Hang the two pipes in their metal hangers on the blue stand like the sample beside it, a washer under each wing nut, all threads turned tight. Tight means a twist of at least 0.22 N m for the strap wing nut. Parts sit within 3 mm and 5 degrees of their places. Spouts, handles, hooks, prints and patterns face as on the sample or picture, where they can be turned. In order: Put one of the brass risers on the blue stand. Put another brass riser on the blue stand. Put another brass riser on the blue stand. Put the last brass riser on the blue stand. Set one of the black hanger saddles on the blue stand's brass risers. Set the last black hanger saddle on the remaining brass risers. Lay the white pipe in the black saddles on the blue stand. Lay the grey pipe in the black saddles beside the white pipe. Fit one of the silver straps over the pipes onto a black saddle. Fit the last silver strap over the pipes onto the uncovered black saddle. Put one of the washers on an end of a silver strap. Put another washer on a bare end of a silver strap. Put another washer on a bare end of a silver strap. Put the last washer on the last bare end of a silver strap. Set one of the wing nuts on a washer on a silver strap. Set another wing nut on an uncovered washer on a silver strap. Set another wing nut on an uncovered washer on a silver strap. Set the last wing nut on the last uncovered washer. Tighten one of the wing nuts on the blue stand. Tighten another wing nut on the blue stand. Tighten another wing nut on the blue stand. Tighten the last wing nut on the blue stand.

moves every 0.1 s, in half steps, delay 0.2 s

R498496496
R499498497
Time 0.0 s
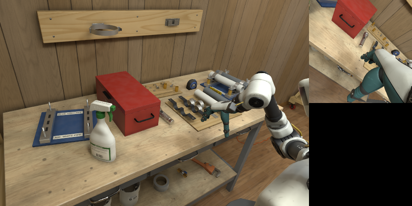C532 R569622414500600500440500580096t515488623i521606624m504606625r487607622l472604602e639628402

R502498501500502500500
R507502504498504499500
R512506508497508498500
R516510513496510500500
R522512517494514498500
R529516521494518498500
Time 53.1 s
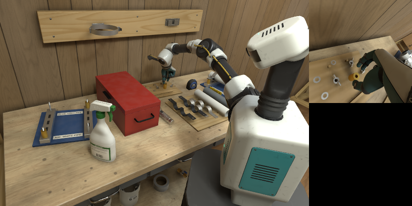C532 R527648563500600500539500592036t515521624i524572625m506572625r490540566l478539560e567569484

R503496495
R504494493
hold
hold
hold
R505512496
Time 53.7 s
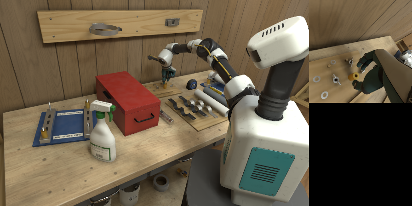C532 R528648563500600500539500592036t515521624i524572625m506572625r490540566l478539560e568569484

R509526494
R509532494
R503526495
R502514497
R500502496502500501500
hold
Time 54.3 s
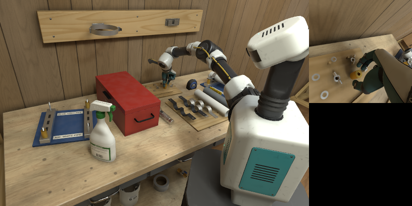C532 R528654562500600500539500592036t515521624i524572625m506572625r490540566l478539560e567571484

Rt500505500i500496500m500495500
hold
Ri500496500m500495500
Rt500504500i500496500m500495500
Ri500496500m500495500
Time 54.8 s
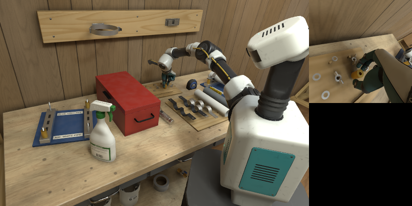C532 R528655562500600500539500592029t515525624i524569625m506568625r490540566l478539560e567571484

Rt500504500i500496500m500495500
Rt500504500i500496500m500495500
Rt500504500i500496500m500495500
Rt500499500i500496500m501500500
Ri500496500m500500499
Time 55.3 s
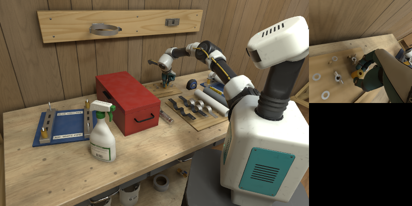C532 R528655562500600500539500592018t515529624i524563625m506561626r490540566l478539560e567571484

Ri500495500
Rt500507499i500499500m500496499
R503496495t501515496i499497498m500493498r500500497l501500498
Rt501513497i499498499m500495499
Rt501513496i499496498m499494497r500500497l501500497
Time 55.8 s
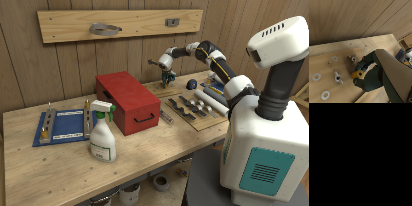C532 R528655562500600500539500592016t515528625i524558626m506560625r490540566l478539560e567571484

Rt501514496i499494498m499492497r500500497
Rt501514496m499491496r500500497l501500497
Rt501514496r500500497
Rm500493497r500500497l500500498
Rl500500498
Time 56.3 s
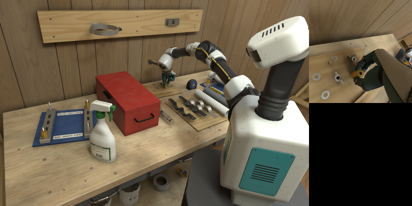C532 R528655562500600500539500592013t515531624i524559625m506559625r490540561l479539556e567571484

R502484497
R502464497r500501498l500501498
R494432494502494501500
R485400490505486503500
R469378485513474506500t501516495i498492497m500492496r499501499l500501499
